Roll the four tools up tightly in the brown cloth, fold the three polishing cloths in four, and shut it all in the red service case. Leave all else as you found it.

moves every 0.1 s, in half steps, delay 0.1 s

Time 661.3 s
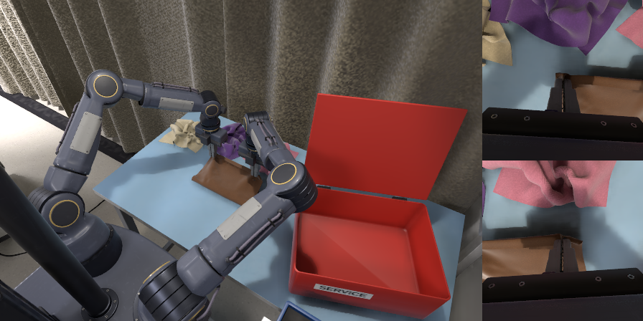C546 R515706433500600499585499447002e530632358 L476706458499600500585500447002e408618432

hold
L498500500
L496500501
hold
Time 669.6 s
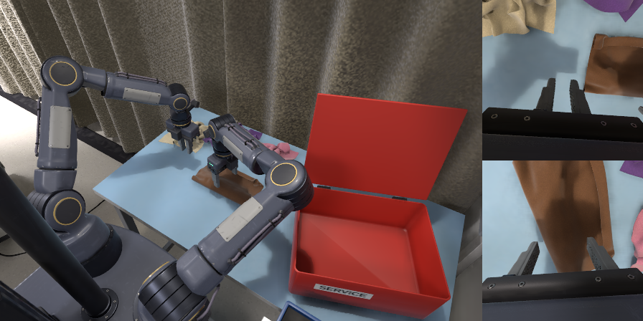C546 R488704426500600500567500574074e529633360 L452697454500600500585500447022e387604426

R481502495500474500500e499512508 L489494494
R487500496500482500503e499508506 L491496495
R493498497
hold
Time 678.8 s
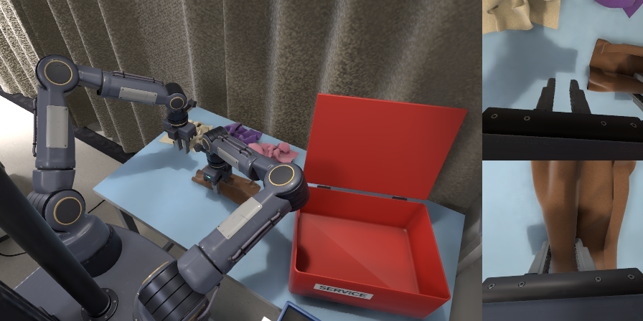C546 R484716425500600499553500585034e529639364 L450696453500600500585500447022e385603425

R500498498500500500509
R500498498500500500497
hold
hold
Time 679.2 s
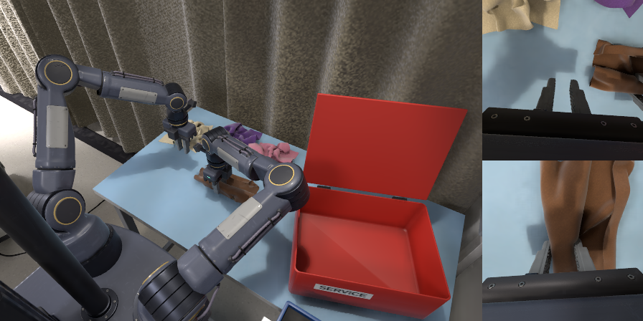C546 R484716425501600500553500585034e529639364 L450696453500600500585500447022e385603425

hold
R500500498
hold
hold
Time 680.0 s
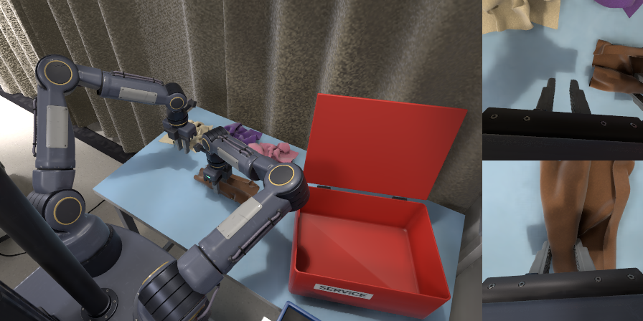C546 R484716425500600499553500585033e529639364 L450696453500600500585500447022e385603425

hold
hold
hold
hold
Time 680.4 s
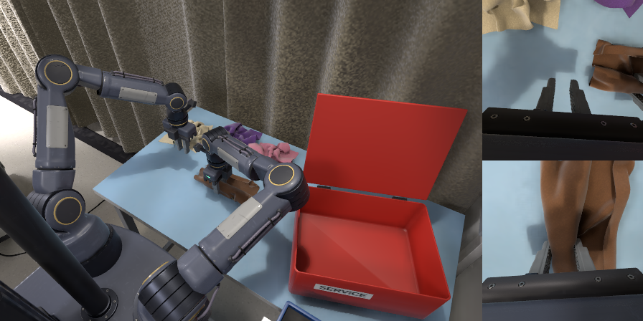C546 R484716425500600499553500585033e529639364 L450696453500600500585500447022e385603425

hold
hold
hold
hold
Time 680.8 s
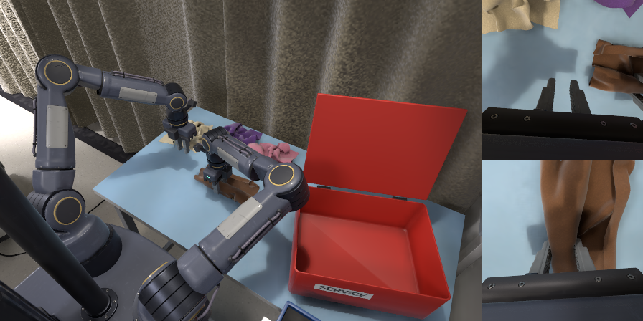C546 R484716425500600499553500585033e529639364 L450696453500600500585500447022e385603425

hold
hold
hold
hold
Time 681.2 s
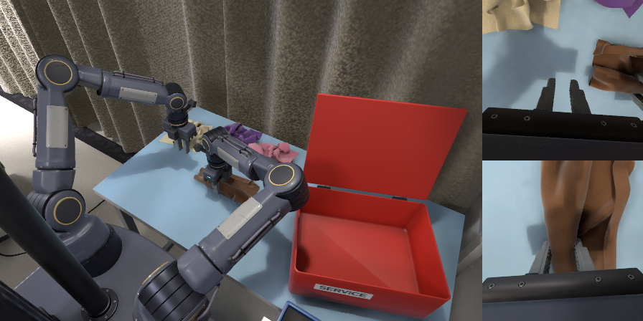C546 R484716425500600499553500585033e529639364 L450696453500600500585500447022e385603425

hold
hold
hold
hold
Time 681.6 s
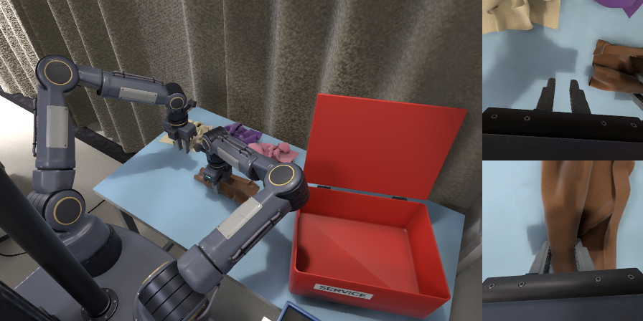C546 R484716425500600499553500585033e529639364 L450696453500600500585500447022e385603425

hold
hold
hold
hold
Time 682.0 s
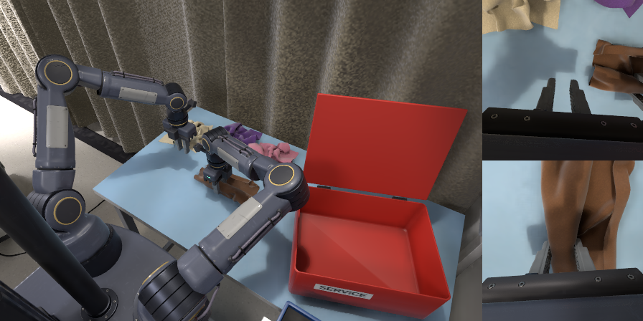C546 R484716425500600499553500585033e529639364 L450696453500600500585500447022e385603425

hold
hold
hold
hold
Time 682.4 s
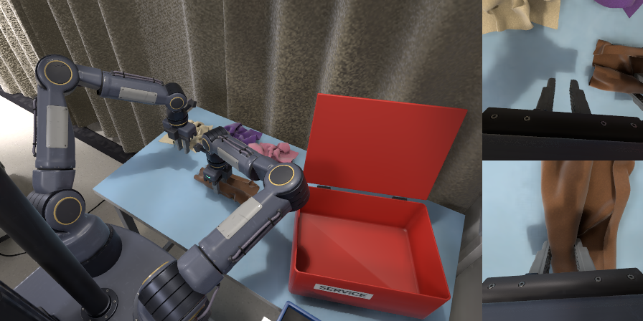C546 R484716425500600499553500585033e529639364 L450696453500600500585500447022e385603425

hold
hold
hold
hold
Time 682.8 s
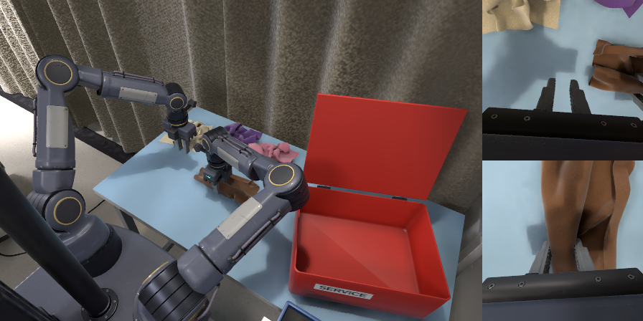C546 R484716425500600499553500585033e529639364 L450696453500600500585500447022e385603425

hold
hold
hold
hold
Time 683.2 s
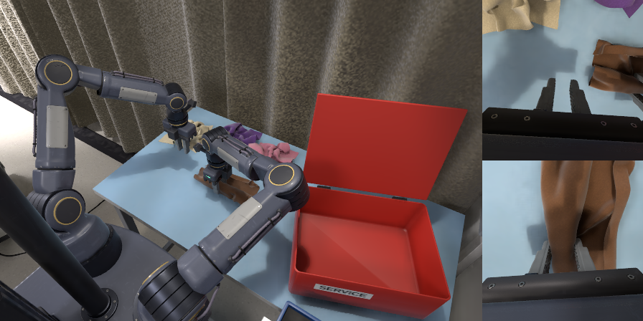C546 R484716425500600499553500585033e529639364 L450696453500600500585500447022e385603425

hold
hold
hold
hold
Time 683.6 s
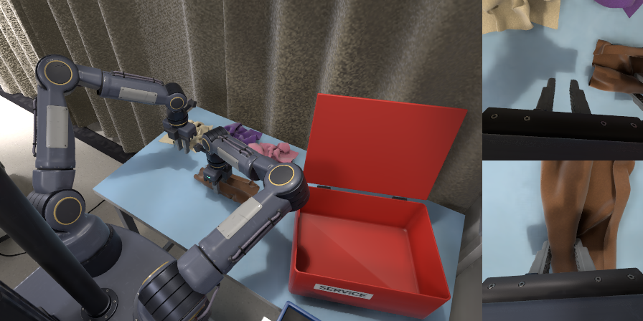C546 R484716425500600499553500585033e529639364 L450696453500600500585500447022e385603425

hold
hold
hold
hold
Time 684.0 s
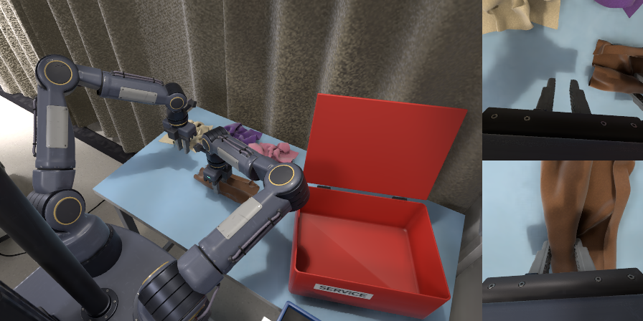C546 R484716425500600499553500585033e529639364 L450696453500600500585500447022e385603425

hold
hold
hold
hold
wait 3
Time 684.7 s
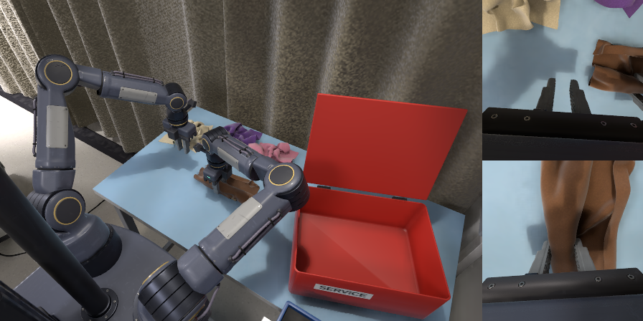C546 R484716425500600499553500585033e529639364 L450696453500600500585500447022e385603425

hold
hold
hold
hold
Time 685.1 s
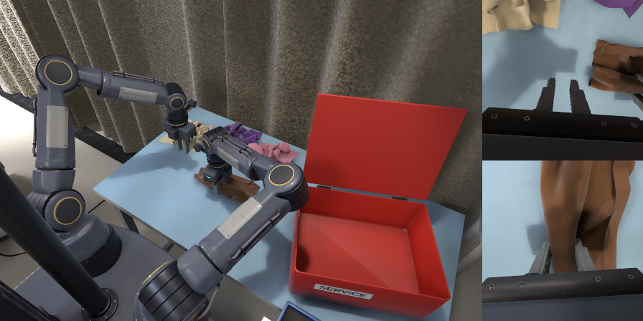C546 R484716425500600499553500585034e529639364 L450696453500600500585500447022e385603425

R500498500500500500509
hold
R500500498
hold
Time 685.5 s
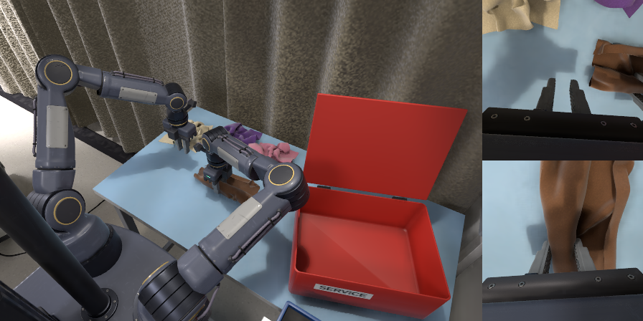C546 R484716425501600499553500585034e529639364 L450696453500600500585500447022e385603425

hold
hold
R500496498
R500494498
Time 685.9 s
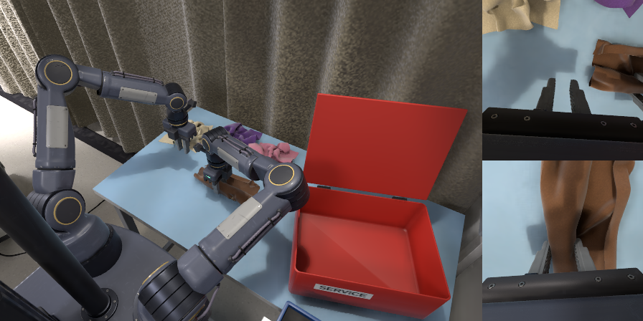C546 R484716425500600499553500585034e529639364 L450696453500600500585500447022e385603425

R500490498
R500488498
R500484498502500500500
R500480500
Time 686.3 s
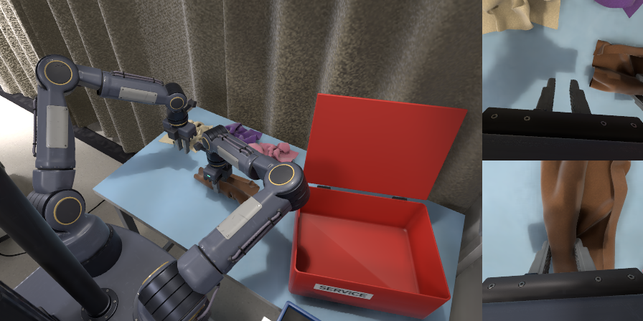C546 R484714425501600500553500585033e529638363 L450696453500600500585500447022e385603425

R500476500e501496496
R498472498500500502500
R500468498
R500464500
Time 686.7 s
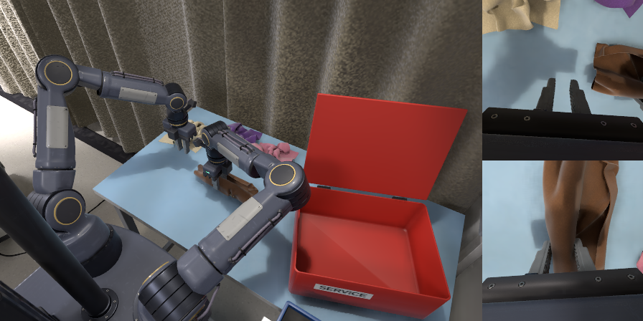C546 R484709425500600500553500585033e529636362 L450696453500600500585500447022e385603425

R500462500
R500464498
R500462500
R500462500
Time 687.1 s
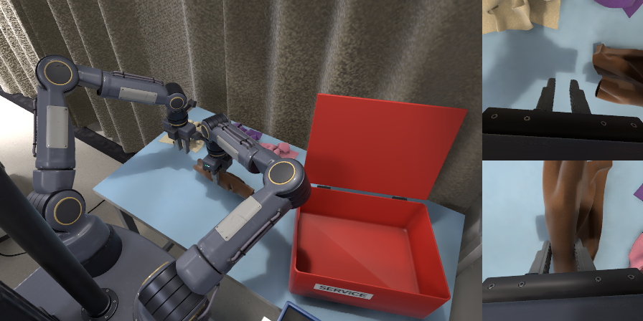C546 R484701425500600500553500585033e528632361 L450696453500600500585500447022e385603425

R500460500e498490498
R500462498
R502468498
R500472498
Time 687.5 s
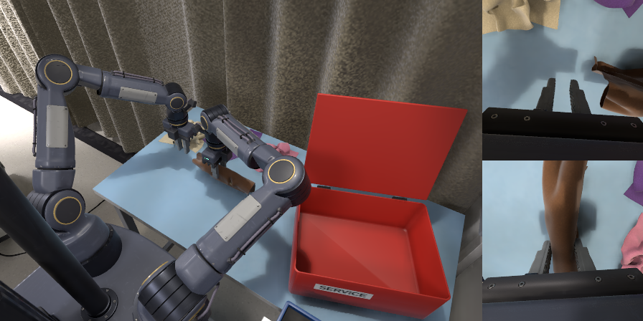C546 R484694425500600500553500585033e527629360 L450696453500600500585500447022e385603425

R500478498
R500486498
R500492500
hold
